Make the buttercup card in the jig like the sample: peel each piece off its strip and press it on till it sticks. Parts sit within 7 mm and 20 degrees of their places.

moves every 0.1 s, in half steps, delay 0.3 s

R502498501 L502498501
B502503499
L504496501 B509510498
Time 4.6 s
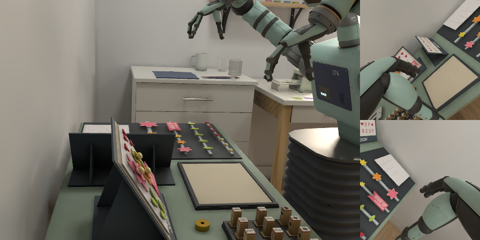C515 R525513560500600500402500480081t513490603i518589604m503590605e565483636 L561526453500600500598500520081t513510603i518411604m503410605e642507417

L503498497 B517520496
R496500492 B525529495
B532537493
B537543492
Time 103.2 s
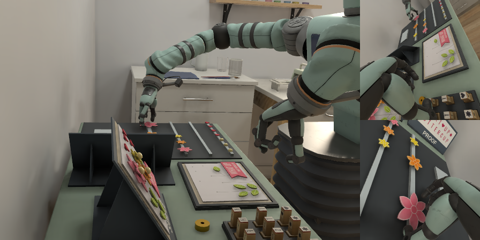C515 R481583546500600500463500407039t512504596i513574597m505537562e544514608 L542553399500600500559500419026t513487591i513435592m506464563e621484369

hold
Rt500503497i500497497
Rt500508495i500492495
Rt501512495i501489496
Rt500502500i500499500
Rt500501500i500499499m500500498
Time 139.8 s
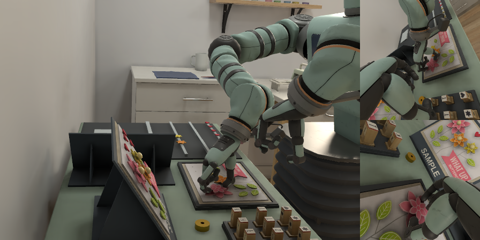C515 R524584431500600500421499439022t513515590i514563591m505536560e535521518 L542553398500600500559500419026t513487591i513435592m506464563e621484369

R500488503t500505499i500496499m500500498
R493484499499500502500m500500497
R479486488494500508500
R476490482491500511500t500498501i499502501m500500502
R486494491
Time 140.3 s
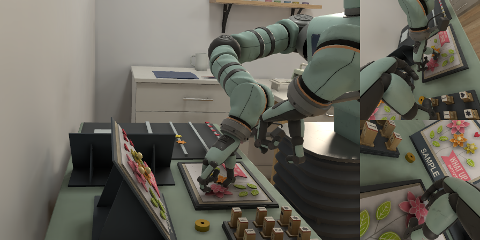C515 R523583431499600500421499439020t513517590i514562591m505536561e534520518 L542553398500600500559500419026t513487591i513435592m506464563e621484369

R498496499
Ri500501500
hold
R500498503
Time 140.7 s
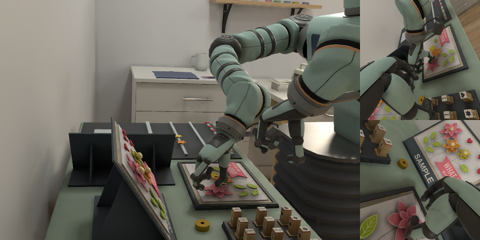C515 R519582428495600496421493439021t513516590i514563591m505536562e535521517 L542553398500600500559500419026t513487591i513435592m506464563e621484369

R500502503
R503506503
R503506503
R502504501
R502504501
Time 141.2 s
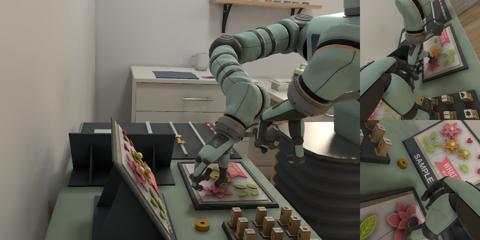C515 R519582428495600496421493439022t513516591i514563591m505536562e535521517 L542553398500600500559500419026t513487591i513435592m506464563e621484369

hold
Rt501499501
hold
R500498503
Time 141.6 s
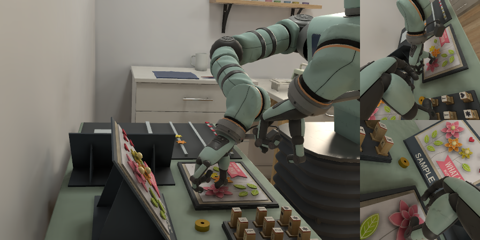C515 R519583428495600496421493439021t513516590i514563591m505536562e536522517 L542553399500600500559500419026t513487591i513435592m506464563e621484369

R500484503
R501470514t501499502
R498466543500504500500t500500501
R495472571501508498500e468476557
R493484591501508498500t500500499e466480571
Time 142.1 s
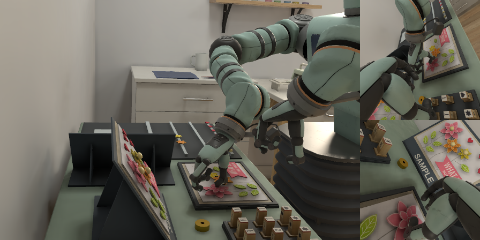C515 R519580429495600496421493439022t514515591i514563591m505536562e534520518 L542554398500600500559500419026t513487591i513435592m506464563e621484369

R491492600501508498500t500500499e468488581
R489496603503510497500e474490583
R489498603503510497500e480490585
R489498603503510497500e486490588
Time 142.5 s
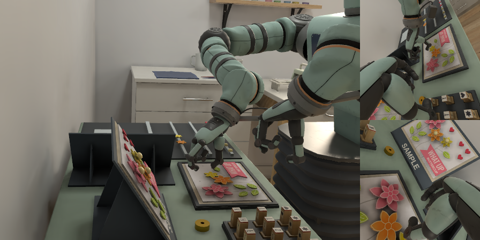C515 R517577447495600496418494443022t514515591i514563591m505536562e527516534 L542553399500600500559500419026t513487591i513435592m506464563e621484369

R489498603503510497500e492490587
R487498605503510497500e497490587
R486498603503510497500e503488589
R484498602503508497500e509488589
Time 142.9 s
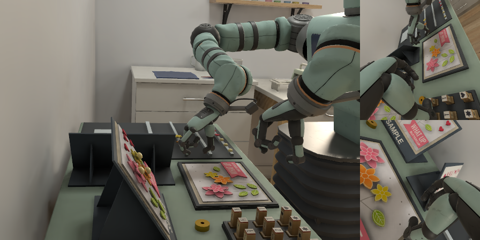C515 R514577466496600497414495449022t514515590i514563591m505536562e523515548 L542553398500600500559500419026t513487591i513435592m506464563e621484369

R483498604503508497500e516486589
R482498602503510497500
R481500594503510497500
R484508575501508498500
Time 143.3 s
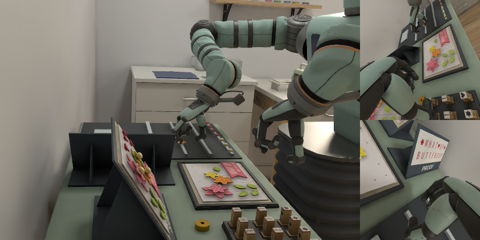C515 R511577488498600498411498454022t514515590i514563591m505536562e524512568 L542553398500600500559500419026t513487591i513435592m506464563e621484369

R489510551501506498500
R494504526
hold
hold
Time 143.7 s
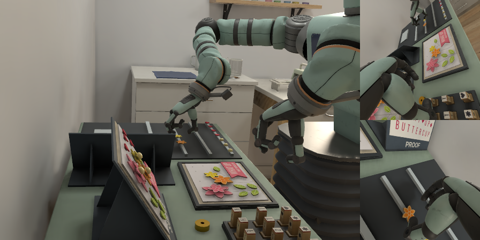C515 R506579507500600499408499461022t514515590i514563591m505536562e530510588 L542553399500600500559500419026t513487591i513435592m506464563e621484369

R506512490
R510526482
R506526487502500501500
R503518497
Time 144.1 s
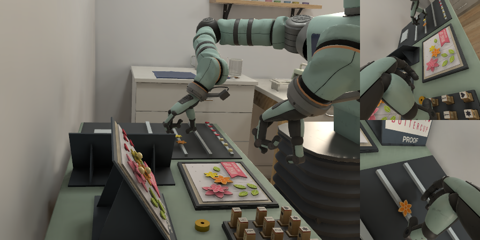C515 R506579508500600500408500461022t514515590i514563591m505536562e530510588 L542553398500600500559500419026t513487591i513435592m506464563e621484369

hold
hold
hold
Rt500505500i500495500
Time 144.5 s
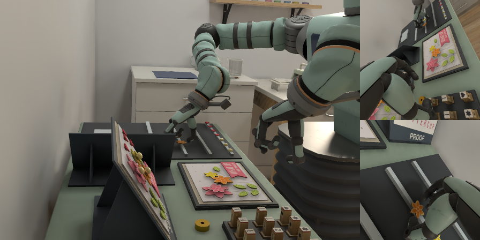C515 R507585505500600501408500461022t514515590i514563591m505536562e529515585 L542553398500600500559500419026t513487591i513435592m506464563e621484369

R502498501t501510500i501490500
Rt500502500i500498500
Ri500499500
Rt500499500i500496500
Rt500502500i500495500
